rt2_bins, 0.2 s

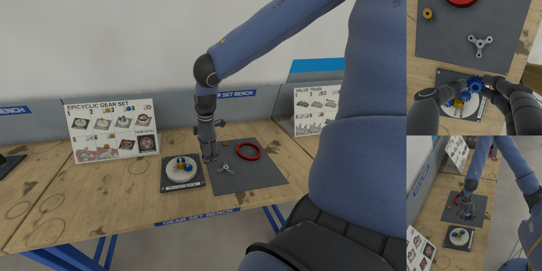R 526 -323 121, -1 -1 -100, -97 24 1, 30, tips 0 -26 176, 15 26 178, -15 26 178. Head -33 37. Camera 128 -54 587, 67 -43 -60, -54 -84 0

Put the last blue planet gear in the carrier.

0 146 161 129 129 128 136 230 128 128 128 128 128 128 128 128 128 128 128
